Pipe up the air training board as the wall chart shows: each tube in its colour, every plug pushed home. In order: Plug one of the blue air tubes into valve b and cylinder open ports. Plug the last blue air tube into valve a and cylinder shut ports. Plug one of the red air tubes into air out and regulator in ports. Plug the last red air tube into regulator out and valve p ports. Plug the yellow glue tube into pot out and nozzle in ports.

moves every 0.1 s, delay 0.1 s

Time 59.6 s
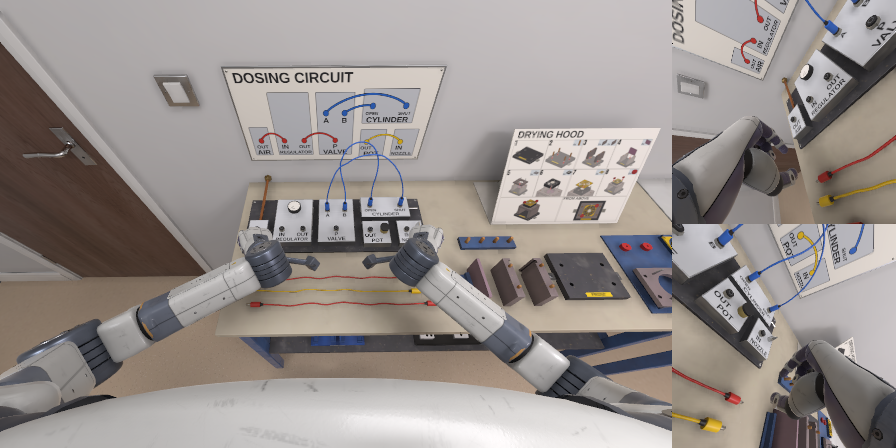C555 R559661340549587503510490599014t515526625i515568625m506544574r490541566l478539559e595624257 L446661338452588502512508401014t515474624i515433625m507457574r490460566l479461559e400616268 E500555

R498518492495495484500 L491519492495504517500e506501506
R498521493495496485500 L495521494495504516500
R498522495495496486500 L497522496496503514500
R498521496496497488500 L499520497497503512500
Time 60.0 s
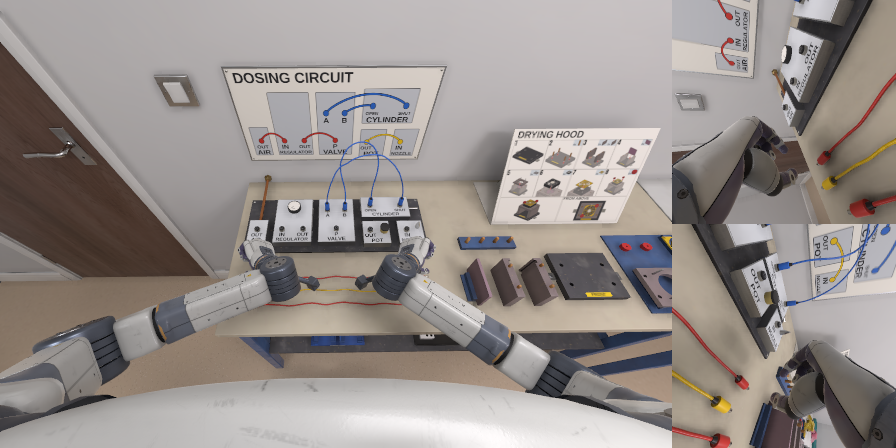C555 R559668336568573502502496600014t515526625i515568625m506544574r490541566l478539559e591625259 L442668334433574499504503400014t515474624i515433625m507457574r490460566l479461559e403617270 E500555

R499516498497497491500 L499516498498502510500
R499511499498498494500 L500511498498502507500
R500506499499499497500 L500506499
R500503499
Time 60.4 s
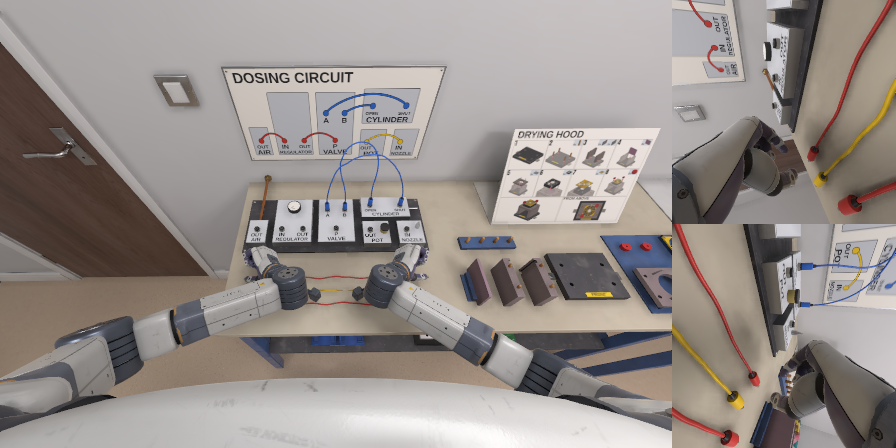C555 R559674335576565501498500600014t515526625i515568625m506544574r490541566l478539559e587626260 L441674333424565499501500400014t515474624i515433625m507457574r490460566l479461559e407619271 E500555

L500501500500500500500
hold
hold
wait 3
R500509501 L500509501
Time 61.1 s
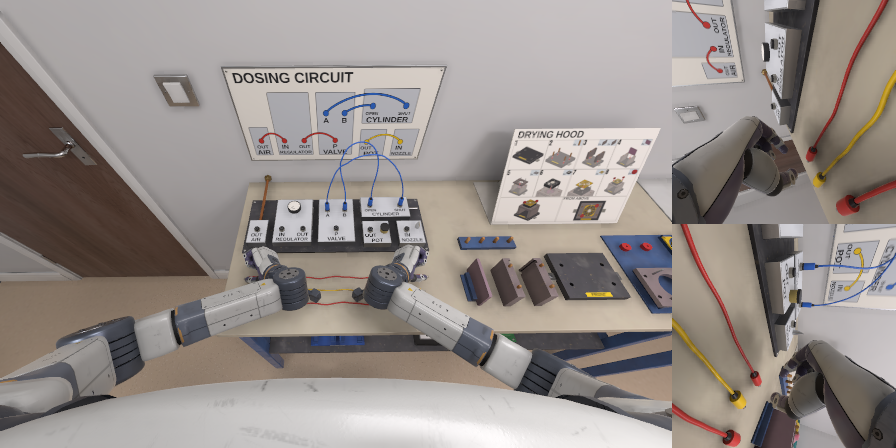C555 R559674335576564502498500600014t515526625i515568625m506544574r490541566l478539559e587626260 L441674333424564499501500400014t515474624i515433625m507457574r490460566l479461559e408619271 E500555

R501518502500501500500 L500517501
R500522502 L500521501
R500521501 L500521501
R500516500 L500517500
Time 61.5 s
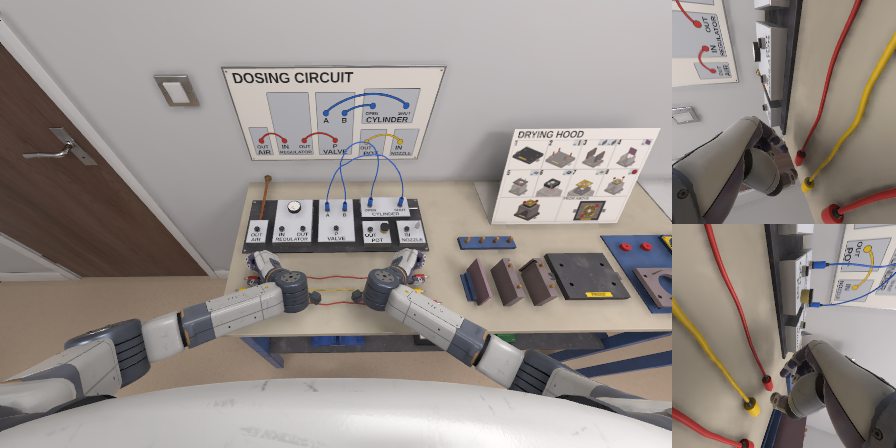C555 R559681336577564501499500600014t515526625i515568625m506544574r490541566l478539559e585627260 L441681334423564499501500400014t515474624i515433625m507457574r490460566l479461559e410621271 E500555

R500512500500500500500 L500512499
L500506500500500500500
hold
L500501500
